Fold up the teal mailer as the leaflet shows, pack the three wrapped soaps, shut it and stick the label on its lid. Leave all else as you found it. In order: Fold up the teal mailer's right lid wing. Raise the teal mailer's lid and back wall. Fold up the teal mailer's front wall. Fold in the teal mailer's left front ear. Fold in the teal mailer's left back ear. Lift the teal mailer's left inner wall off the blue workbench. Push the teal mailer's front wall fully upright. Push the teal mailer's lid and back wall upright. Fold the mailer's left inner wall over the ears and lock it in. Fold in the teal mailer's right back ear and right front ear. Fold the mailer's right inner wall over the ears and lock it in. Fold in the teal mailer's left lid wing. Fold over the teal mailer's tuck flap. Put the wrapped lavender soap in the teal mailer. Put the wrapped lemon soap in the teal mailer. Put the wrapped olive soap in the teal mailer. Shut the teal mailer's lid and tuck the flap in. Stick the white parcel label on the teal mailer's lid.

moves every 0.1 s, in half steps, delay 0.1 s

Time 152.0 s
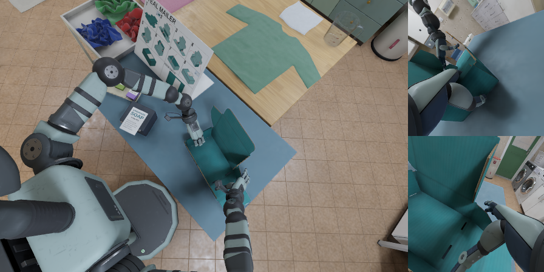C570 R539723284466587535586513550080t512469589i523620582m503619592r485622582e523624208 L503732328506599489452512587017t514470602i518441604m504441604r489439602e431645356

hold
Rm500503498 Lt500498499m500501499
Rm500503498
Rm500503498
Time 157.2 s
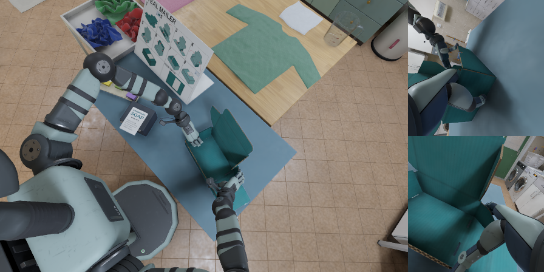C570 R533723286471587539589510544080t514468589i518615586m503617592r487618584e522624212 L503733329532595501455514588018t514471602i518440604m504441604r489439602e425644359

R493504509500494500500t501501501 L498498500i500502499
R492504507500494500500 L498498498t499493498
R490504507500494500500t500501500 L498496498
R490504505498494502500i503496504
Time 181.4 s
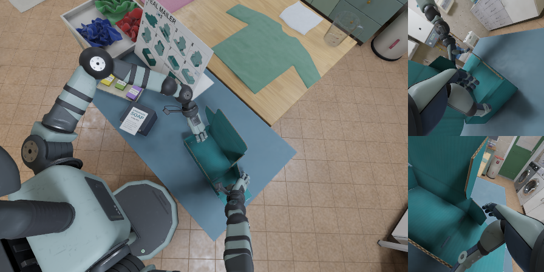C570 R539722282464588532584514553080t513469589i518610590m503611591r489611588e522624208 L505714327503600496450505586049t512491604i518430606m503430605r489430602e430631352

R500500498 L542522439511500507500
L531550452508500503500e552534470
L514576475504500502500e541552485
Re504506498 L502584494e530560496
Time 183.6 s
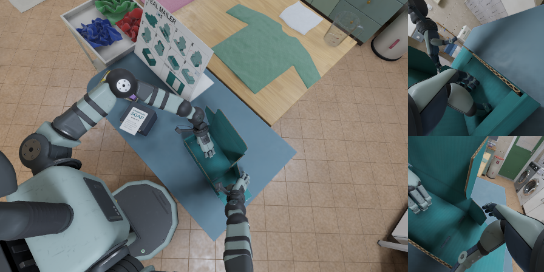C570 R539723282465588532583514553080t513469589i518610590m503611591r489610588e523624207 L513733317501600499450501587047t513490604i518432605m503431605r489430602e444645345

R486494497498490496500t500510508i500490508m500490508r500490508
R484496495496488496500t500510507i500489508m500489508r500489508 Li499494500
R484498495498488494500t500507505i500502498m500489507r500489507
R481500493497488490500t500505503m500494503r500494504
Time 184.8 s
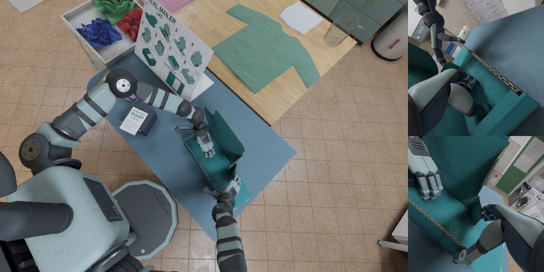C570 R535725280481594529581498558080t513487601i517600597m503591604r489594600e523624209 L513733317501600499450501587048t512491604i518431605m503430605r489430602e444645346

R506502536504514494500t500505502m500497501r500497501
R491502541506508494500t502503501i501500500m500498501
R481500541504504494500t504504501i501498501m500497501r500497501
R477498542t506505501i501497502m500497501r500497501 Li499492500
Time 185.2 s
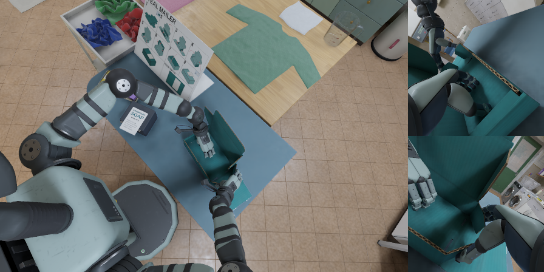C570 R535725287488594533585493552080t509491602i515598598m503588605r490591601e522625218 L513733317501600499450501587048t512491604i518431605m503430605r489430602e444645346

R475498542t504505502i502495504m500497501r500497501
R475500542502498500500i503496503m500501500r500502500 Lt501500501
R475500544t503503501i505495503r500503499
R477500542t503502501i504497502 Li498491500
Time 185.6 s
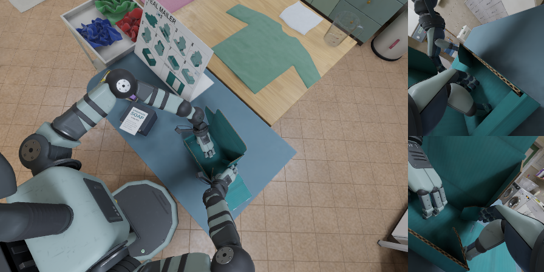C570 R530725296488593534585492552079t510497604i515591602m503587605r489592601e521624226 L513733317501600500450500587048t513490605i518430605m503431605r489430602e444645345

R491498517500498502500t503501501i503498501 Lt500501500m501496502
R514496477498498504500t502502501i502497502
R535494449496496506500t501500501i501496503m501501500 Li499494500
R540494441494492504500t500497500i500499502m501502500 Li500497500
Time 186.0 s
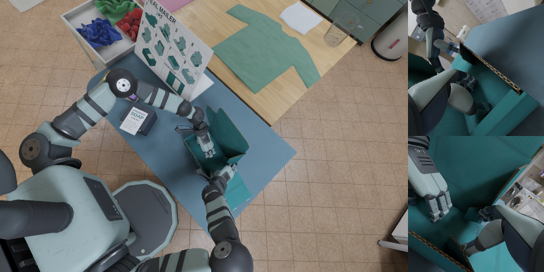C570 R532725292485594532584495553075t512499605i518587604m503588605r489592601e521624222 L513733317501600500450500586050t513490605i516425605m504430605r489430602e444644345

R536496443494486502500t500495499i500501500 Lt500495499i501501500m499500500
R529496450492480501500t500495499i500499500m500498500r500494501 Lt500486498i501507500m499503500
R525494456492474497500t501493498i500502499m500501500r500498501e500498448 Lt501477496i501513500m499506499
R520494469494476494500t501492498i500507497m500503499r500501500e501502462
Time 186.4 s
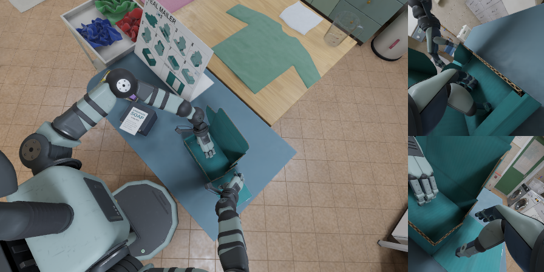C570 R539723281482595525576498565080t512493604i518584606m504588605r490589602e522623209 L513733316501600500450501586039t513481603i516427605m504433605r489430602e444645345

Ri500507497 Lt500492499i501512500m500503500
R502500498498496498500t500497499i500507497 Lt499516503i501504500m500497501r500502500
R498500502 Lt499521503i502502500m500494501r501500500
R498500504500500500500
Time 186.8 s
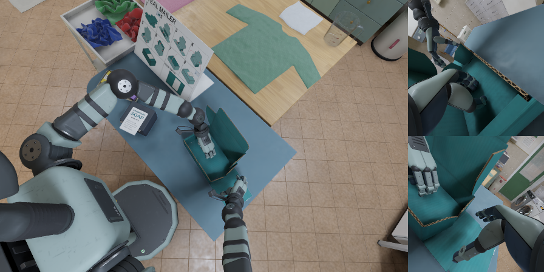C570 R541723278482596522572498569080t513488602i517588604m504592604r489592601e522623207 L514733316501600499450501586036t513479604i517429605m503434605r490430602e444645345

Lt499516501m500495501r500499500
Lt499515501m500495501
L498500502500500500500t499514501i502504501
Lt499513500i502505501m500495501
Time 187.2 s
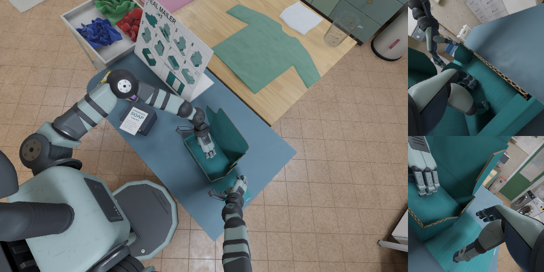C570 R541723279482596522572498569080t513488602i517589604m504592604r489592601e522623207 L514733316501600500449501586048t513491605i518429605m504431605r489430602e444644345

Lt499509499
Lt500498500i499501500
Lt500494500m499499500
hold
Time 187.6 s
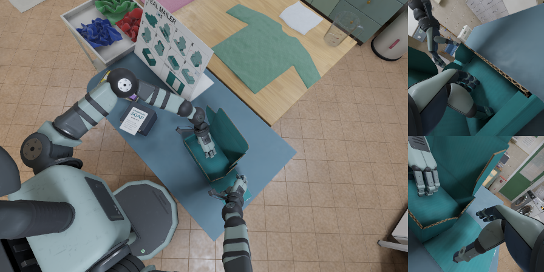C570 R541723279482596522572498569080t513488602i517589604m504592604r489592601e522623207 L514733316501600499449501586053t512495604i518431606m503429605r489430602e444644345

R498498496498496498500 L494508500502500502500t500496500m499500500
R499494488496490496500 L488518501504500504500i499500499
R504492478496480494500 L484524503504500506500m500501500
R512494471494470494500 Lm501501500
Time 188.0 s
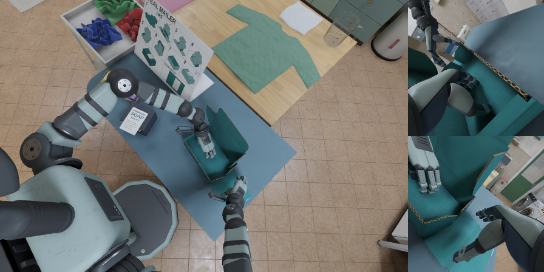C570 R541722275483597518564497576080t513488602i517589604m504592604r489592601e521622205 L513733316501600501449500586049t512491604i517431605m502428605r489430602e444644345

R518496469491464493500
R518498471493464490500 L488524503t501500500i500500501m502502501
R514498473493464490500 Lt501499500i501500501
R512498473495462490500 Lm502502501
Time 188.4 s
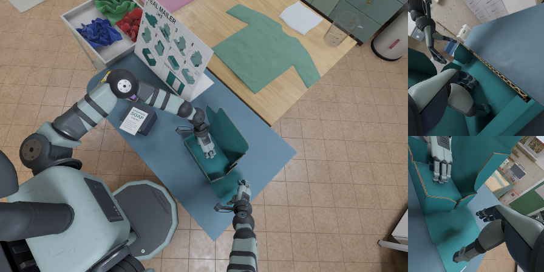C570 R545722269486599509545498589080t513488602i517589604m504592604r489592601e521622201 L514733316501600500449500586049t512492604i517431605m503429605r489430602e444644345

R512500475495462492500 Lt501499500
R510504477495464492500 Lm501503501
R509504479497464492500 Li501499501
R509504481497462490500
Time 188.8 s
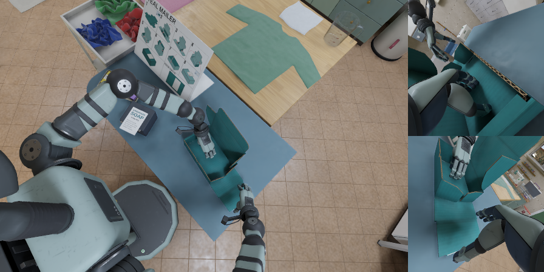C570 R548722264490599504519498598080t513488602i517589604m504592604r489592601e521622201 L514733316501600500449501586049t512492604i517431605m504429605r489430602e444644345

R509506479497462492500
R507506481497462492500 Lt501498500m501503501
R505504486498470494500 Li501499501
R502500494 Lt501498501m500504501
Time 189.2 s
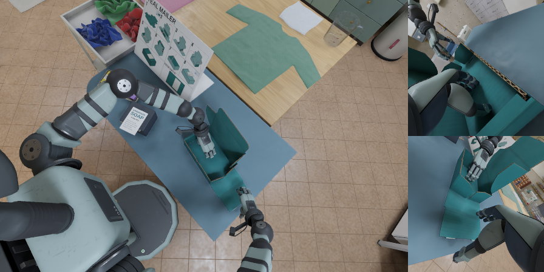C570 R550724260496600500492500600080t513487602i517590604m504592604r489592601e522624202 L514733316502600500449501586048t513491604i518431605m504429605r489430602e444645345

Li501498501
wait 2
Rm500499500 Lt501500500
Ri499501499m500487500r500493501 Li501497500
Rt500501501i497500500m500460489r500468498 Lm500504500
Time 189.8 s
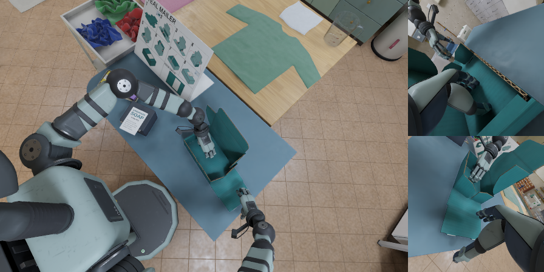C570 R550724259496600500491500600080t513488602i517590604m504588604r490591601e522624202 L514733316502600500449501586047t513490605i517432606m504430606r489430602e444644345

Rt500502501i496500500m501449469r501446477
Rm502462462r502453460
Ri498500500m501483473r501474458 Lt501500499i501496500m500505500
hold
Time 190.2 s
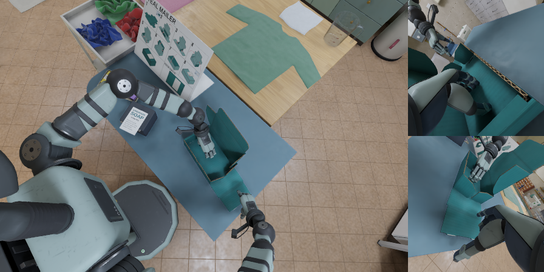C570 R550724259496600500491500600062t513489603i513589604m505538569r491535566e522624202 L514733316501600500450501586047t513490605i517431605m504430605r489430602e444644345

Rm500498494r501499490 Lt500501499
Rm500500495r501500497 Lt500501500
R500502502502496500500t500507501i500497501 Li501495500
R500504502508488499500t500510498i500494501r500500499
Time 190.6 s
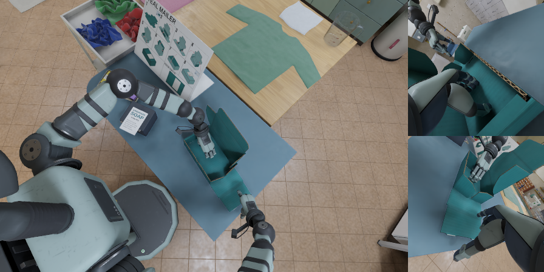C570 R550724260496600501489499599056t513493604i513588604m505537563r492534556e522624202 L514733316502600500450501586048t513491604i517431605m503430605r489430602e444645345

R498506502510484499500t500512495i500491499
R498506502510482497500t500511490i500490494 L486524503t499500501
R498508504510482499500t500510488i500490489
R498508504510482499500t500504493i500490488 Li502494501
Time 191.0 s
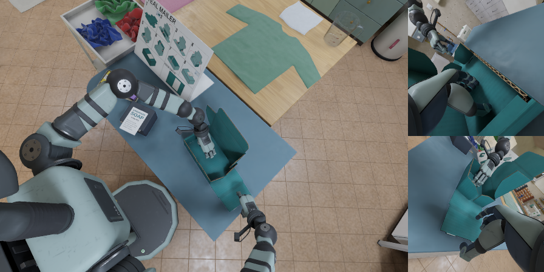C570 R550726260496600508476491597035t513507594i513573597m505537562r492534555e524628201 L514733316501600500449500586048t513491605i518430605m503430605r489430602e444644345

R498508504510482499500t500504495i500497494
R500508504510484499500i500497496 Lm500506501
R498510502508486499500t500503499i500499501
R498512502508488499500t500501500i500499499 Lt499501499i501496500
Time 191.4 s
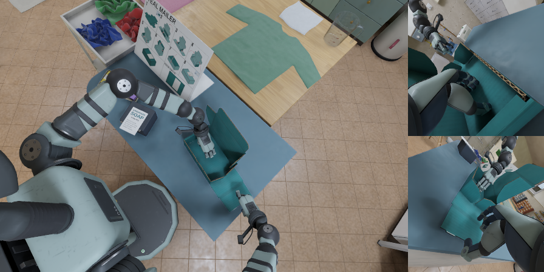C570 R550727261495599513466486593030t513510591i513569592m505537562r492534555e526633201 L513733316501600500449501586047t513490605i518430606m503432605r489430602e444644345

R500512502506490500500t500501500i500499500 Lt499502499m500504500
R498516502504492500500i500499499 Lm500503500
R498518504 Lt500501500
R498520504
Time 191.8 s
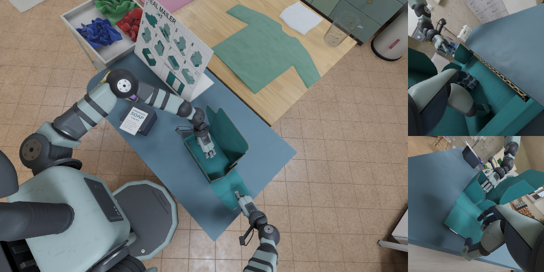C570 R550731261494598516461483590029t513511591i513568592m505537562r492534555e527637202 L513733316502600500449501586048t512492604i518430605m503432605r489430602e444644345

R498520502 Lm500502501
R498520502t500499500 Li501497501
R498516502 Lt501499501
R498508502
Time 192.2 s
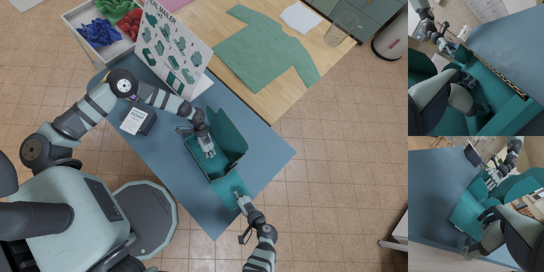C570 R550735261494598516461483590029t513510591i513568592m505537562r492534555e528641203 L513733316502600500449501586048t512491605i518430606m503432605r489430602e444644345

R498502502 Lt500499500m500501500
hold
hold
R496506504 Lt501500500i502498500
R492510507500502500500
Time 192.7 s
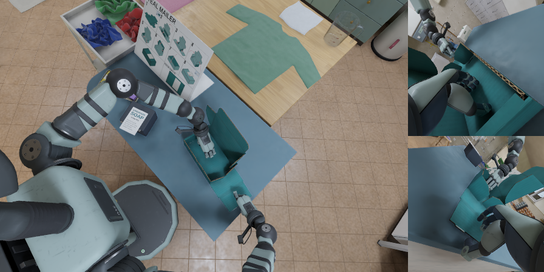C570 R550736262494598516461483590030t513510591i513568592m505537562r492534555e529641203 L513733316501600500449501586048t512491605i518429606m503431605r489430602e444644345

R491508509 Lt501500500
R489506511 Li501499500m500500501
R489506515
R489506515
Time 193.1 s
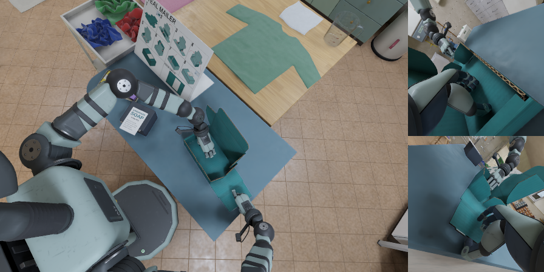C570 R548736264495598517462483591030t513510591i513568592m505537562r492534555e529641205 L513733316501600500449501586048t512491605i518429605m503431605r489430602e444644345

R491506511
Rt501501500
Li501499500m501499501
Lm501498501
R494504506t502503499
R493490509t501503499
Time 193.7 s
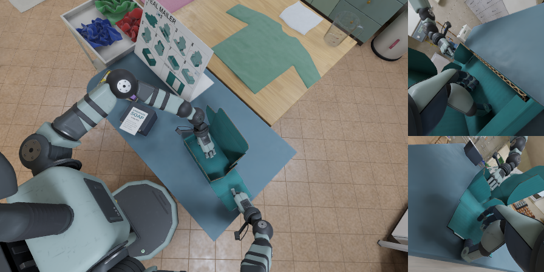C570 R548736264495599516462483591031t512509591i513568592m505537562r492534555e529640205 L514733316501600500449500586048t513491605i518430605m504432605r489430602e444644345

R491474513502500502500 Lm500497501
R487462519504500502500t502503499 Li501500500
R482460523506500502500 Li501500501
R482464527506500504500t502505498
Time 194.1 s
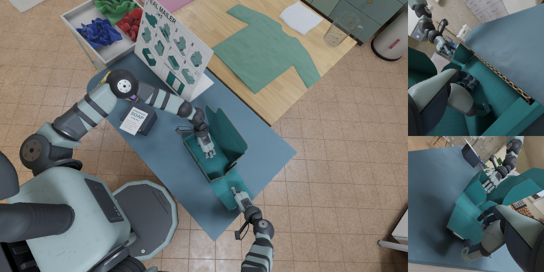C570 R546729267494598518462481591031t513509591i513568592m505537562r492534555e527636204 L513733316501600500449500586046t513492604i519434605m504432605r489430602e444644345

R486470523508500503500t501505498 Li500497501m500495501
R496486504 Li500494501
R509504485506500504500t500504498 Lt500498500i499492501m499495502
R514520477 Li499491501m499494502
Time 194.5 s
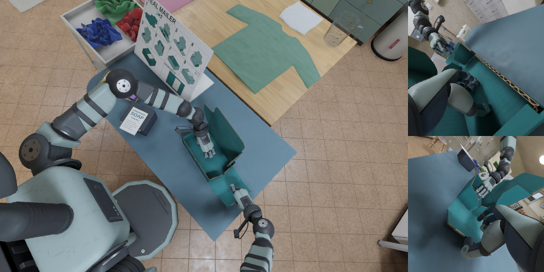C570 R546727267492597522463477590027t514513590i513568592m505537562r492534555e527636202 L513733316501600500450500586046t513491604i519435605m504432605r489430602e444644345

R514530477504500502500t499500500 Lt499499500i499491501
R513536481t499497501 Li499491501
R511538485502500502500 Li499490501
R507526491 Li499489500
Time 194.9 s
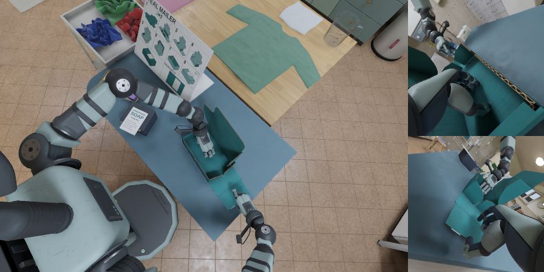C570 R548734263491597524463474589028t513511590i513568592m505537562r492534555e529643200 L512733317501600500450501586045t512490604i518434605m503431605r489430602e444644346

Lt500501500m500495501
Li499488500
Li498487500m500494501
hold
Li498486500
R502502500
Li498485499
hold
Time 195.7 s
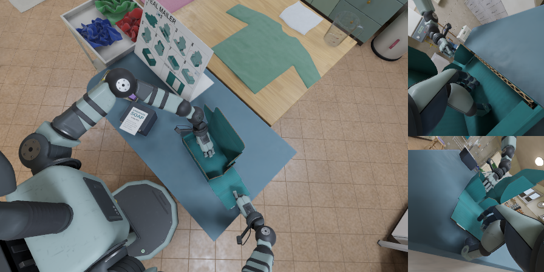C570 R549735262491597524463474589029t513511591i513568592m505537562r492534555e529644200 L512733317501600500450501587047t512491604i518433605m503430605r489430602e444644346

Li498485499m501496502
Li499487499
Li500494499
R498502502498500498500 Li501507501
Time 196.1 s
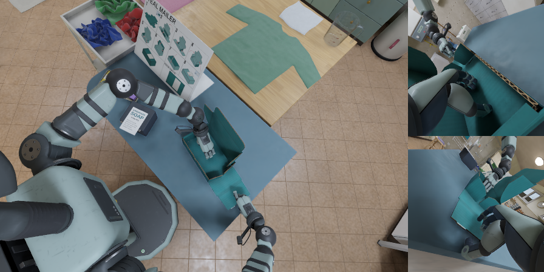C570 R549735262491597524463474589029t513511591i513568592m505537562r492534555e529644200 L513734316501600501450500586056t513494604i516418604m504433604r489430602e444644345

R494506506494500496500 Lt499496500i502512501m500492503
R491510509490500497500 Lm499492503
R491510511490500497500 Lt499495500i501511501m499491503
R491508511492500497500 Lt499494500i501512500m499490503
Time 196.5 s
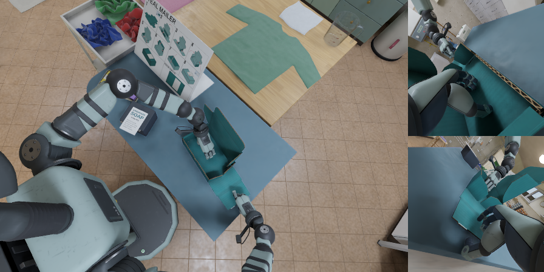C570 R548736263493598520462479590029t512511591i513568592m505537562r492534555e529642203 L513734316501600500450500586054t513494604i517423605m504433604r489430602e444644345

R489508513494500498500 Li501513500
R489508513t501499500e500502504 Li501513500m499489503
R491506515 Lt500495500i500511500m499488503
R493506511 Li500511500
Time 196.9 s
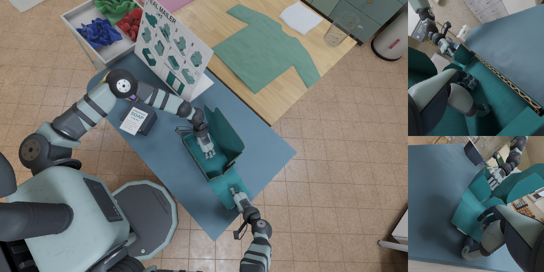C570 R546736265495599516462484591029t512510591i513568592m505537562r492534555e529640205 L513733316501600500450500586047t512491604i518429605m504433605r489430602e444644345

Lm499487502
Li500510500
Lm499485502
Lt500498500
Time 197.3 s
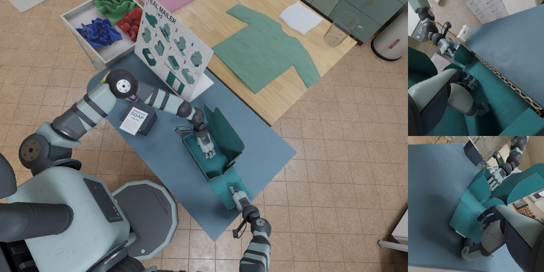C570 R546736266495599516462484591030t512510591i513568592m505537562r492534555e529640205 L513733316501600500450501586046t512489604i518430605m503432605r489430602e444644345

R494508506t501501500 Lt500499500m499486502
R493508509
R491508511 Lt501500500i499510499
hold
Rt502502500 Lt501501500
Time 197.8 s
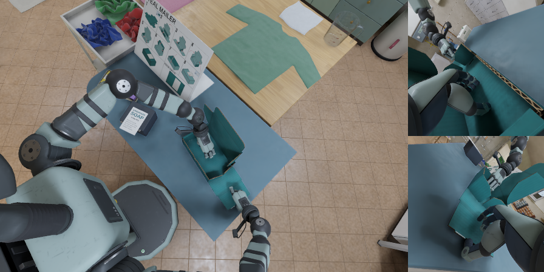C570 R546736266495599516462484591030t512509591i513568592m505537562r492534555e528640206 L513733316501600500450501586045t512489604i518433605m503430605r489430602e444645345

Li500504500
Lt501503501i500497501
R493500509 Li500493501
R491484513t502503499 Li500491501
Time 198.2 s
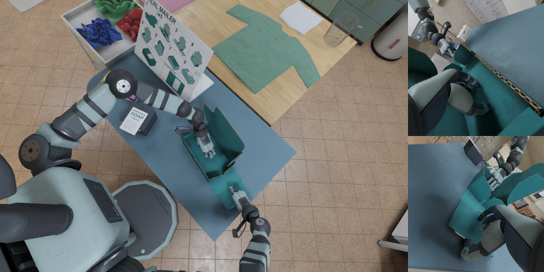C570 R546736266495599515462484591031t512509591i513568592m505537562r492534555e528640206 L513733316501600500450500586042t513488605i517438605m503429605r489430602e444644345

R489470517504500502500 Lt500505500i500490501
R486462523506500502500t502504499 Li500489501m499489502
R480462527508500503500 Lt500506499i501488500
R478464532508498503500t502505499 Lt500501500i501487500m499490502
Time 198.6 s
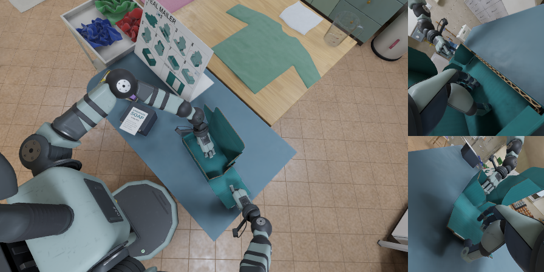C570 R545729268495598518463481591032t513508591i513568592m505537562r492534555e527635204 L513733316501600500450500586048t513492605i517436605m504428605r489430602e444644346

R485478521508498503500t502506498 Lt500499500i501487500m499491502
R498498500506498504500 Li501489500m499492502
R509518483504500504500t502506498
R513530479504500504500 Li500496499
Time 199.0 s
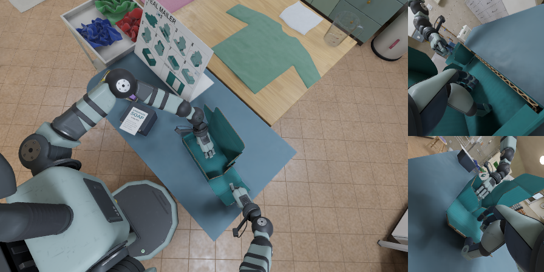C570 R545727268493597522462477590027t514513590i513568592m505537562r492534555e527636202 L513733316501600500450501586054t513492605i518423605m503428605r489430602e444644346

R511536479504500504500 Lt500499500i499505500m499493502
R511540481504500502500 Li499507500m499494502
R509532487t500498501 Li500507501
R504516496t499496501 Li500505500
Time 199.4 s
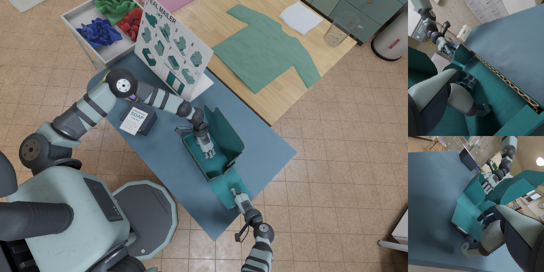C570 R547735264491597524462475589025t515515589i513568592m505537562r492534555e529643201 L513733316501600500450500586053t513492605i518426605m503428605r489430602e444644345

R500504500 Li500505500m499495502
Rt499497501 Lt499497500i500506500
Li500506500m499495503
Rt499499500
Li500507500
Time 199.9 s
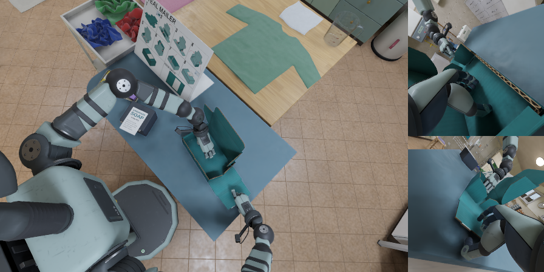C570 R547735264492597524463475589029t513511591i513568592m505537562r492534555e529644201 L513733316501600500450501586049t512492605i518430605m503430605r489430602e444644345

R498500504 Lt500497499
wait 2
Lt500501500
hold
Lt500502501
R495502510 Li500503500
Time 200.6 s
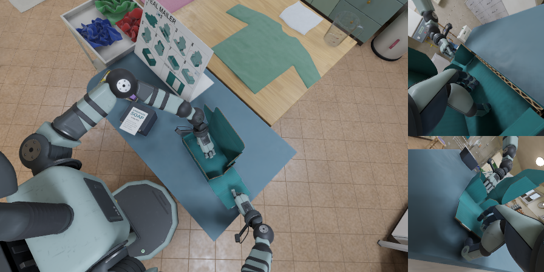C570 R547735264492597524463475589029t513511591i513568592m505537562r492534555e529644201 L513733316502600500450501586047t512490604i518431605m503431605r489430602e444644345

R489504521502500502500
R484504527 Li500502500
R484498525502500502500
R487484521
